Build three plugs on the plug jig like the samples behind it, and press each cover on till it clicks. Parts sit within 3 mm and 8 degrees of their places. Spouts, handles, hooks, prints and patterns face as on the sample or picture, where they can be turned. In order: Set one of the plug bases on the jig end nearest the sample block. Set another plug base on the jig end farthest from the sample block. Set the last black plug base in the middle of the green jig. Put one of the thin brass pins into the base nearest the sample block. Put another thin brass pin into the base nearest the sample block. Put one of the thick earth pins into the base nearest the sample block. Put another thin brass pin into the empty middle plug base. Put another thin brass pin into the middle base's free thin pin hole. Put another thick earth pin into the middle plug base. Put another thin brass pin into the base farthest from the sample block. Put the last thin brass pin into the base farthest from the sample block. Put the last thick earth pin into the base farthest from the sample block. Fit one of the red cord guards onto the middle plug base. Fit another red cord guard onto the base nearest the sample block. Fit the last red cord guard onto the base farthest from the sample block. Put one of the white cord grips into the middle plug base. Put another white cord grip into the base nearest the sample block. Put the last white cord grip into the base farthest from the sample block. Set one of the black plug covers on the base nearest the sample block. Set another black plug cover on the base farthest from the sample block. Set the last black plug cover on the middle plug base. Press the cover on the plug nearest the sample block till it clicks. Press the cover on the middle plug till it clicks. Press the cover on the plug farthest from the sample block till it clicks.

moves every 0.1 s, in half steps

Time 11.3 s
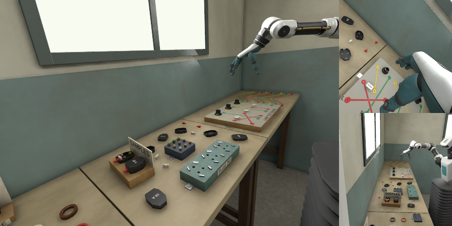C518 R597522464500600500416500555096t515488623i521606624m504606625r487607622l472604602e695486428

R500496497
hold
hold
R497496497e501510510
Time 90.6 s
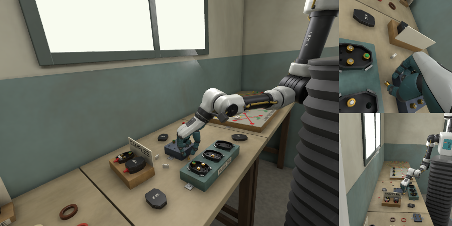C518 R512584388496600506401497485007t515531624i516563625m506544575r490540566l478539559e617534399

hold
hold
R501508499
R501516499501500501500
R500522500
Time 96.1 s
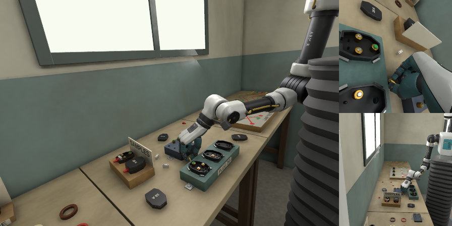C518 R514590389494599509403497476000t515537624i516558625m506544573r490540565l479539558e619534399

R530498513500444500500i501495499m500500497r500500497l501500497
R534498526500440500500m500500497r500500497
R537498531500444500500m500500497l500500498
R539498537500456500500m500500497r500500497l500500498
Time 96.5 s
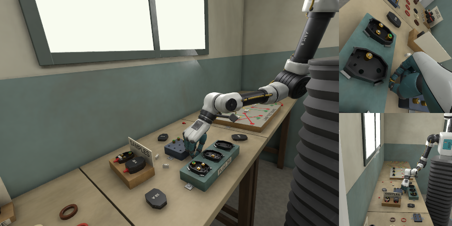C518 R520590393491599507419497441000t515538624i516557625m506544569r490540561l479539555e621531414

R541498539499468499500t500505499m500500497l500501498
R544498541499476499500
R542500543499480499500t500504499i500495498m500500497r500501499l500501499
R541500544500480500500l500501499
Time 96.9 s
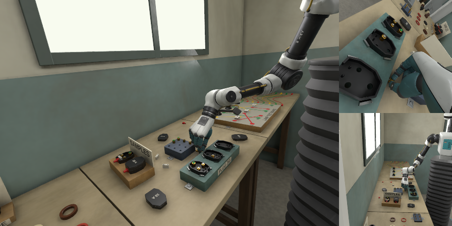C518 R528589401490599504432496427000t515539624i516557625m506544566r490540559l479540553e625524430

R536500546500476500500i501494499r500501499
R532502547501462499500i501495499r500501499
R524502547501446499500
R517502548501436499500r499501499
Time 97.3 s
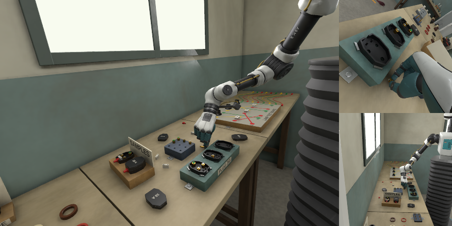C518 R535589410488599502453496412000t515540623i516557625m506544564r490541558l478541553e623514444

R510502547500432497500t501502500i501496499m500500501r499501500
R504502544500430497500t500501500i500497499l500500501
R501502541499430499500m500500502r500500501
R498502538500432500500t500499500i500497499m500500502r500500502
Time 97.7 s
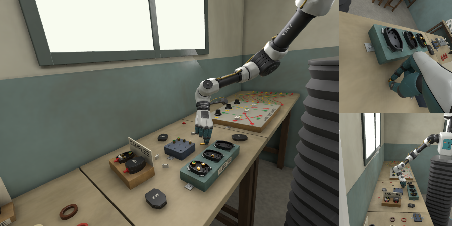C518 R536589419489599496499496400000t515540624i516558625m507544565r490542558l478541553e611511446

R496502532501436499500i500498499m500500503r500499502l501499502
R496500524501448499500r500499502
R496500518501462499500t501502500i501495499m500500502
R499500510501478499500t501504499i501494499m500500499r500501500
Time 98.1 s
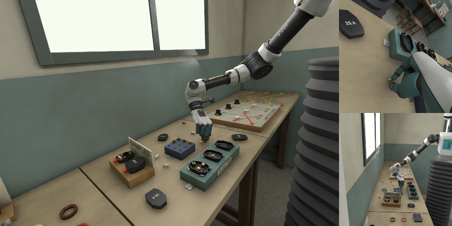C518 R535589424491599492535496406000t515539624i516557625m507544568r490541561l479540555e600513440

Ri501494498m500500498r500501498l500501499
Ri501496499l500501498
Rt500501499i500497499
Ri500498500l501500500
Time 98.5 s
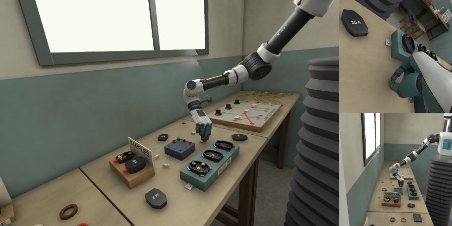C518 R535589424491599492539496408000t515539624i516557625m507544567r490542559l478541553e599513439

Rt500501500i500499500l500500501
R500498500t500500501i500499500
R500494500t500498500i500501499
R500492500t500496500i500504499
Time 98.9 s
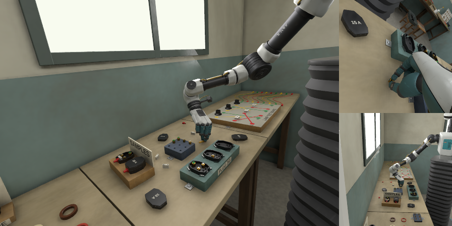C518 R535589425491599492539496408000t515539624i516557625m507544566r490542559l478541554e599513439

R501488499t500491500i499508500m500500502r500500502l500499501
R501480499i499506501r500500503l500500502
R501472499t500494501i499504501m500500502r500500503
R501466499t500497500m500500502l501500502
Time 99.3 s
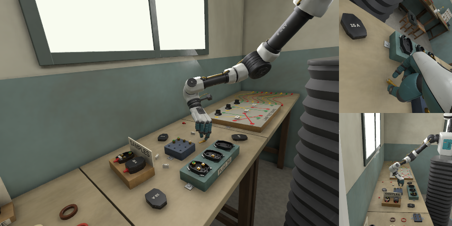C518 R535586425491599492538496408009t515530624i515565625m507544568r490542562l478541556e600512441

R501464496r500500502
R500464497t500499500m500500502r500500502l500500502
R500472497m499500502r500500502
Rm499500502l500500501
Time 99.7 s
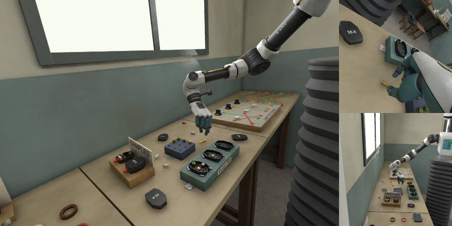C518 R535579425492599492538496408011t515528624i515565626m507544571r490542564l478540558e601508445

Rm500500502r500499501l501499501
R501498499m500500502r500499501
Rm500500502
Rr500499501
Rt500496501i500506501m500500501
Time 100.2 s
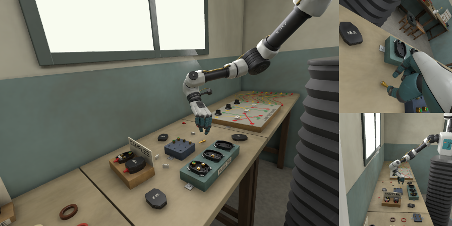C518 R535579425492599492538496408012t515528624i515566626m506544573r490540566l479540559e601508446

Rt500484502i499519502
Rt500470501i500531500
Rt500467498i500531497
Rt500476496i501520496
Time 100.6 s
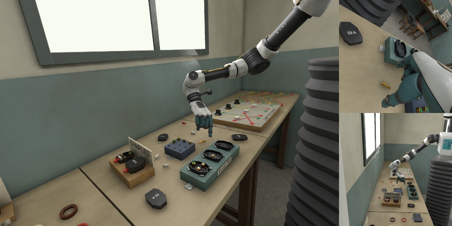C518 R535579425492599492538496408062t515495625i515601625m506544574r490540566l479540559e601508446

hold
hold
hold
hold
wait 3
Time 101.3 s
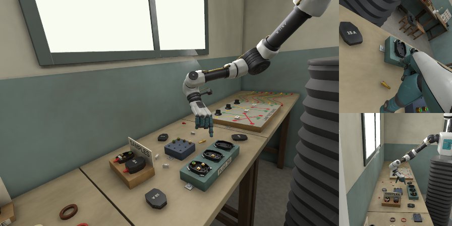C518 R535579425492599492538496408071t515488623i515604624m506544574r490540566l479540559e601508446

R500496497503512497500t501514502i500491501
R500496497503528494500t501517500i500488501
R500496497503544492500t500514497i500490500
R501498499503554489500t500509492i500495498
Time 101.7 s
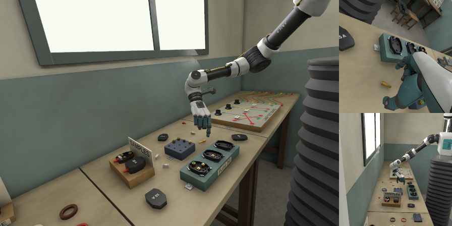C518 R535579425495600496517497402047t515505622i515590626m506544574r490540566l479540559e604506448

R500498497502562487500t500511484i500492488
R499498499500564489500t501511486i501488482
R499498499500566489500t501512491i501490485
R499498499497566489500t501510497i501491493
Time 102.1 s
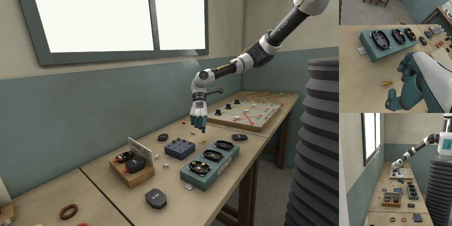C518 R535579425502600497472498404025t517520607i516577608m506544574r490540566l479540559e610501454

R499498499496566487500t501512499i501490499
R499500499494564489500i501488500
R499500499493564490500i500495500
R499500499493566490500t500499500
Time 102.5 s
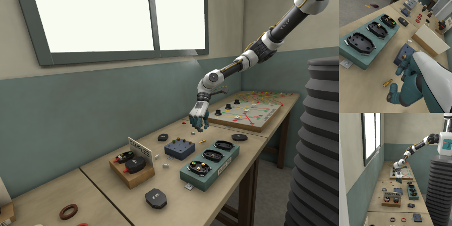C518 R534580425507599490433498426010t518530607i517566608m506544574r490540566l479540559e615496459

R500500500492566491500t500500498i502492496m500500499r500500499
R501500499489566491500t500498500i501497500m500500501r500501500
R501502499487564493500t500504499i501495499m499500500
R500502497489566494500t502515495i502488495m500500498r500500498l500500498
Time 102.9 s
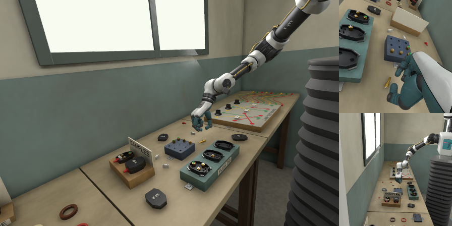C518 R534580425506598480407498463006t518531606i519560607m506543574r490541566l479540559e622496459

R501502499487566496500t500501501i499502501m500500501r500499500l500500501
R501502499489566497500m500500501r500500501
R503502500487566498500t499493503
R501504499489566500500
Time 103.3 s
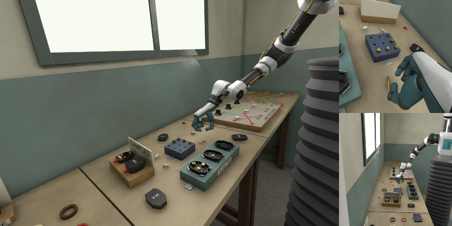C518 R535581425497595470400499508007t518531607i518563608m506543574r490540566l478539560e632503454

R501504499487566501500t500499500
R501504499487566504500
R503506497489566506500
R503506497489566506500
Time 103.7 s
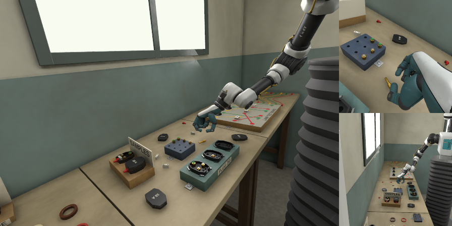C518 R535583425480592468414499552008t518530606i518564608m506543574r490540566l478540560e640512444

R501508496490566507500
R501510496490566510500
R501512493490564510500
R503514494493558510500
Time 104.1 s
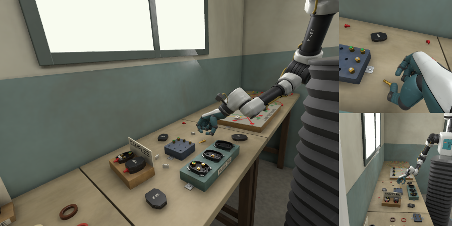C518 R535585424461588474446500584008t518530606i518564608m506543574r490540566l478540560e644521430

R500518494496548507500
R500520497497534506500
R500512497497518503500
hold
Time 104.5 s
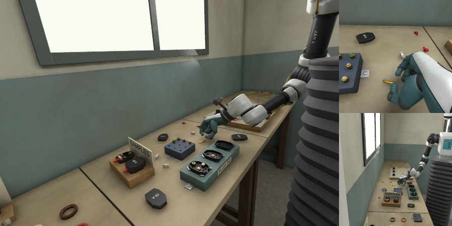C518 R535588424453586481464501593008t518530606i518564608m506543574r490540566l478540560e643527420

R499498499
R499498499
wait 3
R499498499
hold
hold
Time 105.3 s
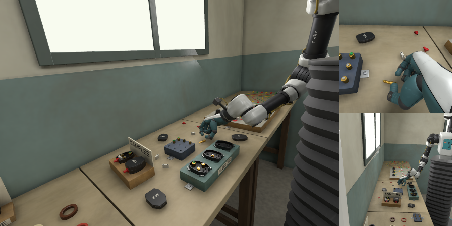C518 R535588424453586481464501593008t518530606i518564608m506543574r490540566l478540560e643527420

R496508499503500500500
R496518499
R497524497
R499520496
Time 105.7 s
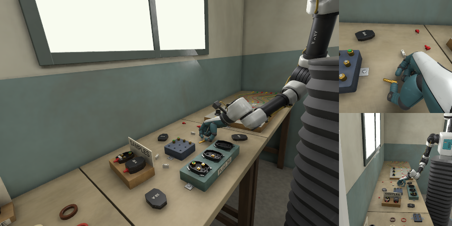C518 R534592424453587482464500593008t518530606i518564608m506543574r490540566l478540560e642528418

R500518497
R501512499
hold
hold
R499498499
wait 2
Rt500505500i501495500
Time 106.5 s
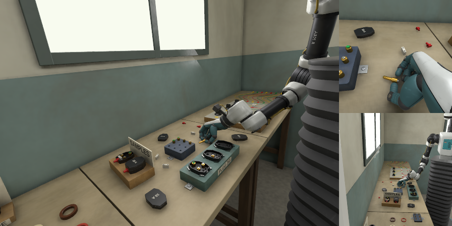C518 R534594424453587482464500593008t518530606i518564608m506543574r490540566l478540560e641528417

hold
Ri501495500
Ri500495500
Rt500501500i500495500
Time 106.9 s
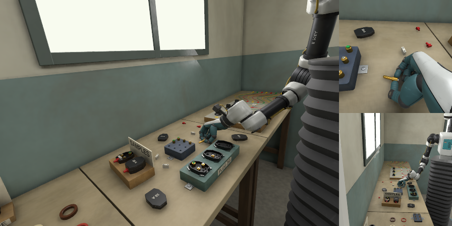C518 R534594424453587482464500593001t518535607i519558608m506543574r490540566l478540560e641528417

Rt500498499i500498499r500500499l500500499
Rt500501498i500497497m500500497r500500497l500500498
Rt501503497i501497497l501500497
Rt501505498m500500497r500500497
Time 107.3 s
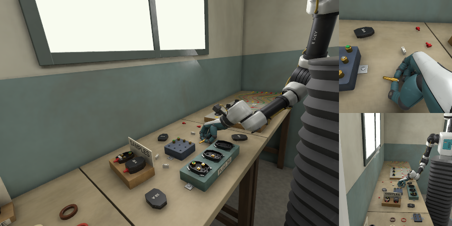C518 R534594424453587482464500593000t518534605i519556607m506543572r490540564l479540558e641528417

Rt500502500i500498500m500500497r500500497l501501498
Rm500500497r500500497l500500498
R499494499i500498500m500500497r500501498l500500498
R499488499
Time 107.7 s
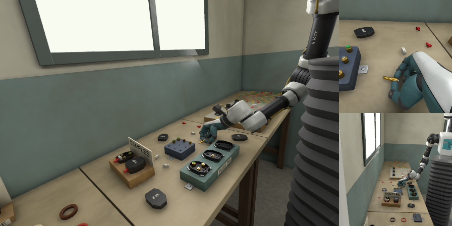C518 R534594424453587482464500593000t518534606i519556608m506543568r490541561l479540555e641528417

R500484497
R500482497
R500480497
R499480499
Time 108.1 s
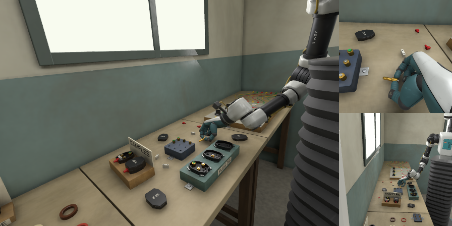C518 R534591424453587482464500593001t518534606i519556608m506543567r490541560l479540555e642527418

R499480499
R499484499
hold
hold
